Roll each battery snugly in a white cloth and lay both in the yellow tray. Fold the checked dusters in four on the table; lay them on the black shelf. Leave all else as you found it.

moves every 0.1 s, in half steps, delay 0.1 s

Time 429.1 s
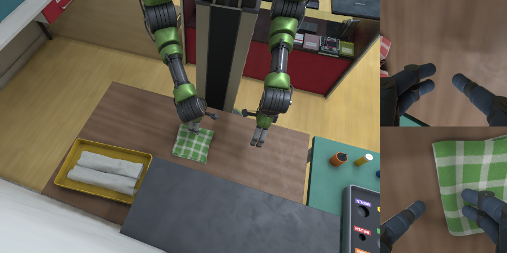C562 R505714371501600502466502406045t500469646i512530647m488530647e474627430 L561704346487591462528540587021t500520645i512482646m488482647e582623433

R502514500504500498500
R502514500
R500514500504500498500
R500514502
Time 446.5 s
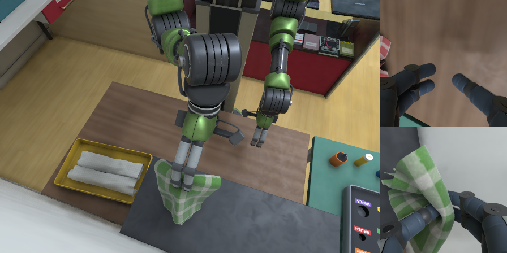C562 R496611281472558424480419445000t500492643i512508645m488510646e486608386 L561704346487591462528540587021t500520645i512482646m488482647e582623434

hold
hold
R500500510496500500500
R504500518494500502500
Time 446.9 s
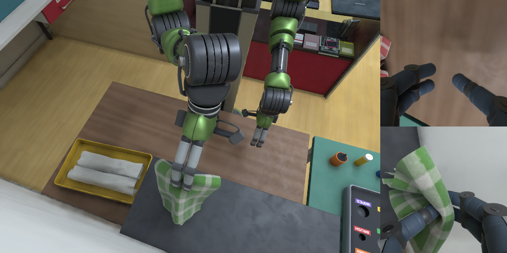C562 R496611281472558423480419445000t500492643i512508645m488510646e486608386 L561704346487591462528540587021t500520645i512482646m488482647e582623434

R509500532490500504500
R511500542486500504500
R513502554484500506500
R517504560482500506500
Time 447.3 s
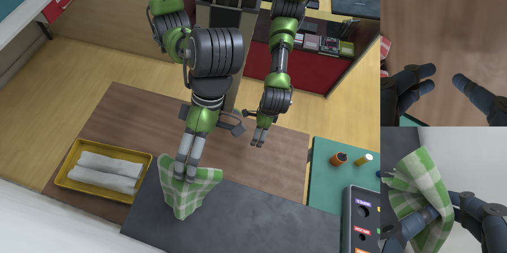C562 R497611286471553420482415450000t500492643i512508645m488510646e487612390 L561704346487591462528540587021t500520645i512482646m488482647e582623434

R519506564482500506500
R517506564484500506500
R517506564486500504500
R517508564488500504500
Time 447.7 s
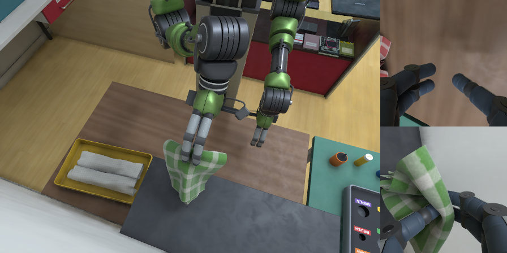C562 R500612296470544416485410458000t500492643i512508645m488510646e486617401 L561704346487591462528540587021t500520645i512482646m488482647e582623434

R517510564490500504500
R519512566492500502500
R519514568494500502500
R519516568494500502500
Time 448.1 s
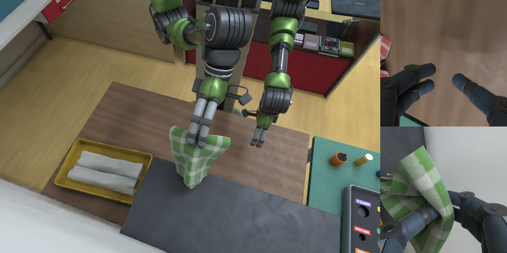C562 R503614306469539413487408463000t500492643i512508645m488510646e485622411 L561704346487591462528540587021t500520645i512482646m488482647e582623433

R519520566494500502500
R517522562
R515526556
R513530548
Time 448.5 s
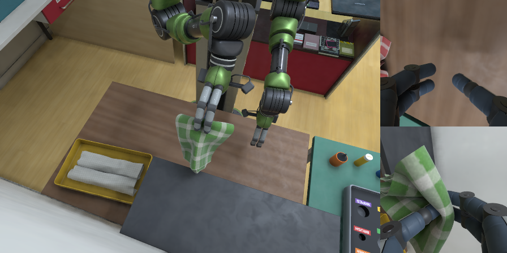C562 R507617316469536412488407466000t500492643i512508645m488510646e483624420 L561704346487591462528540587021t500520645i512482646m488482647e582623433

R513538542502500500500
R511546536504500498500
R509554532508500498500
R506560528512500496500
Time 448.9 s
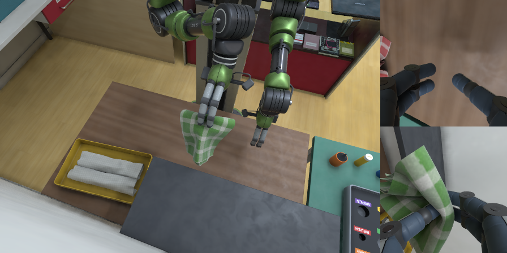C562 R509624322469537413487407465000t500492643i512508645m488510646e480626427 L561704346487591462528540587021t500520645i512482646m488482647e582623433

R502560518516500494500
R500556508516500494500
R496552488518500494500
R490548472520500494500
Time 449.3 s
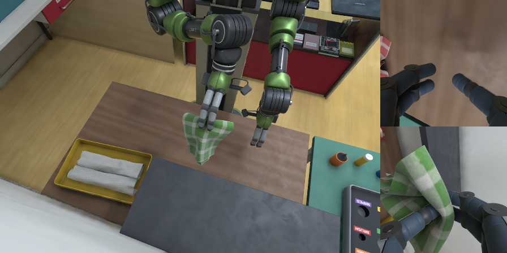C562 R509634325470545416485411457000t500492643i512508645m488510646e478626429 L561704346487591462528540587021t500520645i512482646m488482647e582623433

R485540456520500492500
R481530448520500492500
R481520444520500492500
R481512442518498494500
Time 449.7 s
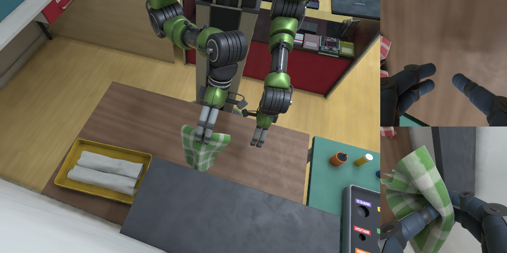C562 R507641317472556422481417448000t500492643i512508645m488510646e480625424 L561704346487591462528540587021t500520645i512482646m488482647e582623433

R481504442518500494500
R479502440516500494500
R479498440516500494500
R479498438516500494500
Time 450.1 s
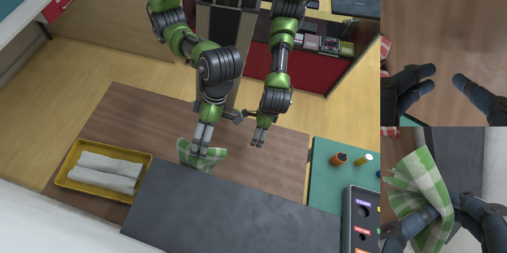C562 R504642308474564428478423440000t500492643i512508645m488510646e482623413 L561704346487591462528540587021t500520645i512482646m488482647e582623433

R479498438516500494500
R479498440516500494500
R479498440516500494500
R479498440516500494500
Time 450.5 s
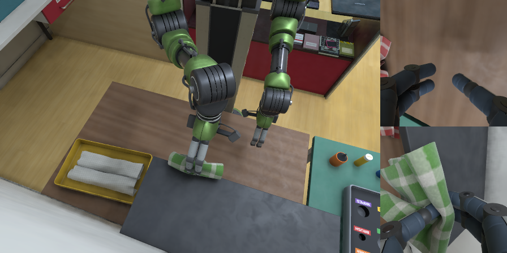C562 R501642297476571434476430433000t500492643i512508645m488510646e484618402 L561704346487591462528540587021t500520645i512482646m488482647e582623433

R479498440514500494500
R479498440514500494500
R479498440516500496500
R479498440516500496500
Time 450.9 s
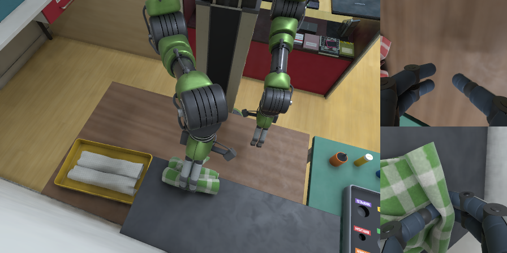C562 R498643287479578441473437427000t500492643i512508645m488510646e484612390 L561704346487591462528540587021t500520645i512482646m488482647e582623433

R479498440516498494500
R479498440516500494500
R481498446514500494500
R483498452514500494500
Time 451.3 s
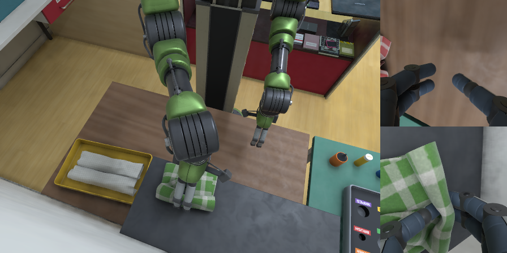C562 R494643277481584448472445421000t500492643i512508645m488509646e483603377 L561704346487591462528540587021t500520645i512482646m488482647e582623434

R487498462512500496500
R488498472508500496500
hold
hold
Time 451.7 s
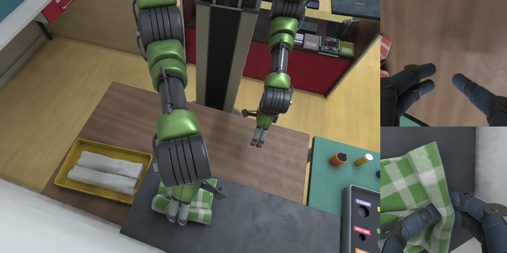C562 R492643271483587454470451418000t500492643i512508645m488509646e482593368 L561704346487591462528540587021t500520645i512482646m488482647e582623434

hold
hold
R498500500502500500500t500514493i500489495m500486494
R498502498504500500500t500512494i500490496m500488495
R496504494506500500500t500509497i500493498m500491497
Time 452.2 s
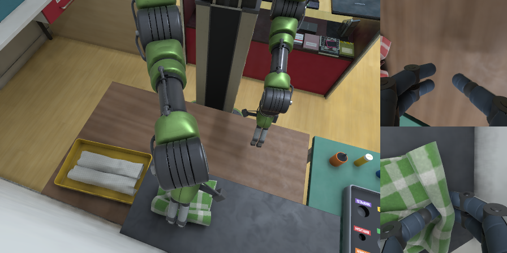C562 R492643270484587454470451418000t500492643i512508645m488509646e482591367 L561704346487591462528540587021t500520645i512482646m488482647e582623434

R494508492506500498500t500499500i500501500m500499499
R494506492506500498500t500493502i500506501m500505501
R494502494t500491502i500508501m500507501
R496498496504500498500t500490502i500509501m500509501
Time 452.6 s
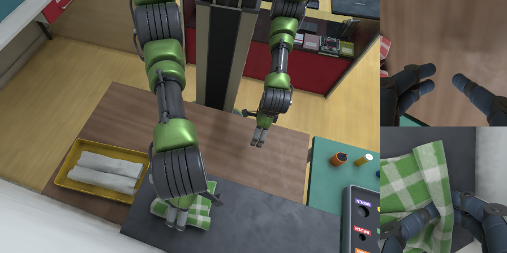C562 R492645268484589457470454416004t500489644i512510646m488510646e482587363 L561704346487591462528540587021t500520645i512482646m488482647e582623434

R496498496t500494501
R496498496t500496501i500504500m500504500
R494498492t500496500i500503500m500504500
R492498482t500495500
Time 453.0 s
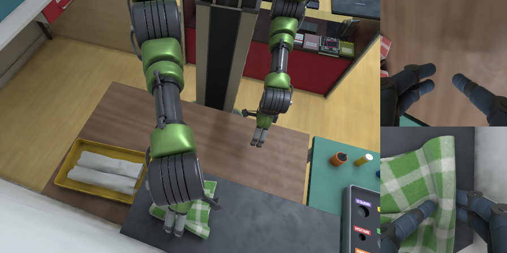C562 R491645267485590459470456415021t500481645i512518647m488518647e482584361 L561704346487591462528540587021t500520645i512482646m488482647e582623434

R490498474t500496500i500502500m500502500
R492490480498500502500
R496480492494500502500
R500472504490500504500
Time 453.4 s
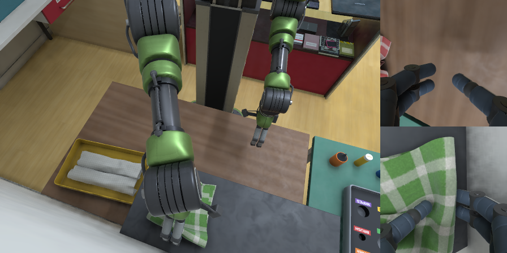C562 R490644264485590459470456415027t500477645i512521647m488521647e481577357 L561704346487591462528540587021t500520645i512482646m488482647e582623434

R502464512488500504500t500501500
R502464516486500504500
R504466520486500504500t500501500
R504468522486500504500t500503499i500497499m500497499
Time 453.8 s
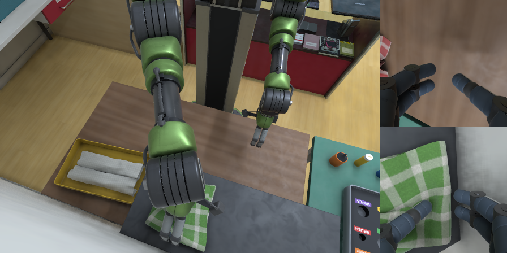C562 R490640264483587454471451418027t500477645i512521647m488521647e482584361 L561704346487591462528540587021t500520645i512482646m488482647e582623434

R504470526488500506500t500501500i500499500m500499500
R506474526488500504500t500503499i500498499m500497499
R506478526488500504500t500506498i500496499m500496499
R504482524t500500501i500501500m500501500
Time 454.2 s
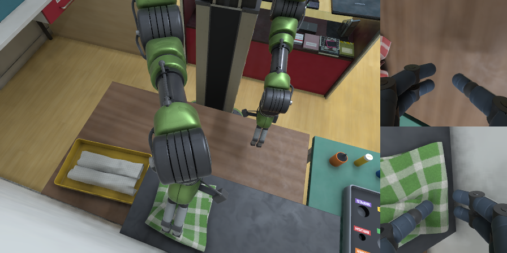C562 R491635267481583447472444422024t500479645i512520646m488519646e483592367 L561704346487591462528540587021t500520645i512482646m488482647e582623434

R502486520494500502500t500498501
R502490512496500502500
Ri500501501
hold
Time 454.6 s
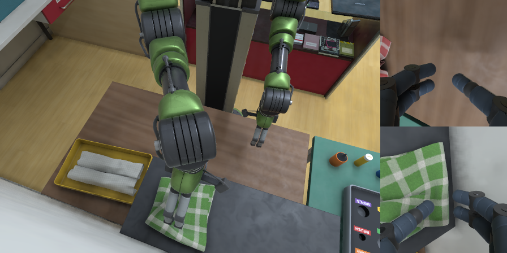C562 R492632270480580444473440424024t500479645i512520646m488520646e483596371 L561704346487591462528540587021t500520645i512482646m488482647e582623434

hold
R506500506498500500500
R514500508496500500500
R524502510494500502500
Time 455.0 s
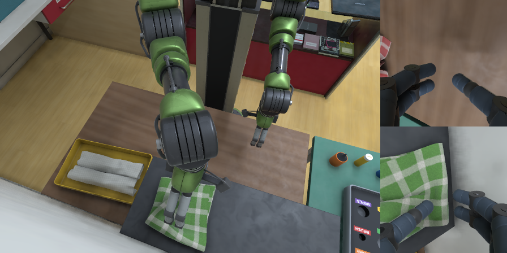C562 R492632270479580444473440425025t500479645i512520647m488520646e483596371 L561704346487591462528540587021t500520645i512482646m488482647e582623434

R534506511492500502500i500499500
R540510513490500502500t500504499i500497499m500498500
R542516515490500502500t500500501i500499500m500501500
R538518517490500502500t500503499i500497499m500498500
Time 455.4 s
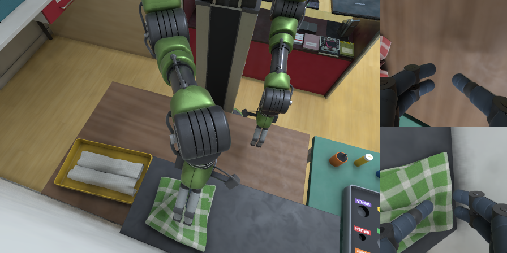C562 R497633271478577440474437427024t500479645i512519647m488520646e486599374 L561704346487591462528540587021t500520645i512482646m488482647e582623434

R530524521t500499500i500501500m500501500
R522530524t500503499i500498500m500498500 L498498502
R514538526t500500501i500500501
R508540524t500502500i500498500
